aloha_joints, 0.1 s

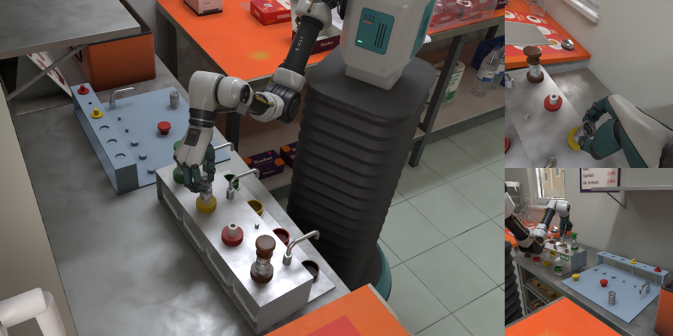R joints 35 -2 95 10 -95 7, 580 -170 998, -6 22 -97, 100 4 -5, 24, tips 15 26 124, 23 64 125, 7 66 126, -10 43 56, -22 42 51. Torso joints 395. Base. Camera 1294 336 1834, -66 -35 -67, -53 85 7
[0.619, -0.035, 1.654, 0.170, -1.659, 0.117, 0.25, 0.015, 0.026, 0.124, 0.023, 0.064, 0.125, 0.007, 0.066, 0.126, -0.010, 0.043, 0.056, -0.022, 0.042, 0.051, 0.395, 0.000, 0.000, 0.000]

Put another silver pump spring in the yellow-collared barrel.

[0.615, -0.035, 1.653, 0.170, -1.655, 0.117, 0.10, 0.015, 0.040, 0.120, 0.023, 0.059, 0.123, 0.006, 0.057, 0.123, -0.010, 0.043, 0.056, -0.022, 0.042, 0.050, 0.395, 0.000, 0.000, 0.000]
